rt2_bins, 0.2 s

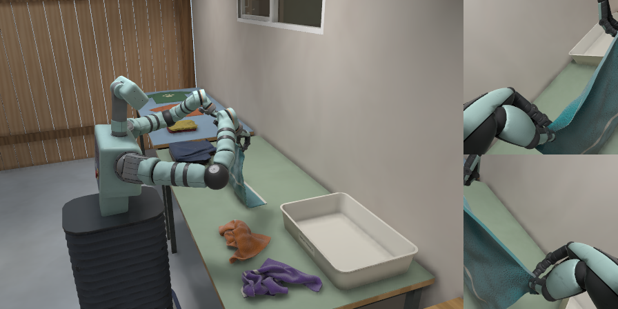R 543 -136 316, 1 17 -98, 97 24 5, 0, tips 15 37 103, 18 50 104, 3 38 105. L 545 96 316, 0 -17 -98, -96 27 -5, 1, tips 13 -30 105, 18 -42 106, 3 -44 105. Base. Camera -77 -1568 939, 34 86 -38, 93 -38 -3

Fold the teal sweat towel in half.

0 113 129 114 128 134 129 255 128 128 128 128 128 128 128 128 128 113 128 113 128 132 129 255 128 128 128 128 128 128 128 128 128 128 128 128
